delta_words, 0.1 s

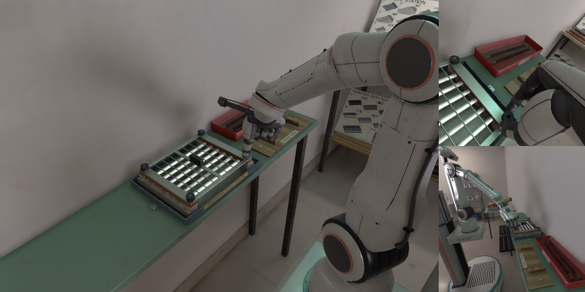R 78 621 852, -21 98 5, 28 1 96, 7, tips 22 46 177, 22 86 178, 9 63 90, -14 61 80, -31 59 73. Base. Camera 1570, -1 58 81, 100 2 0

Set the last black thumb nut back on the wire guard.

R down 1 away 2 close 7t501506499i501494499m500500500r500500500l501500500 B500500500
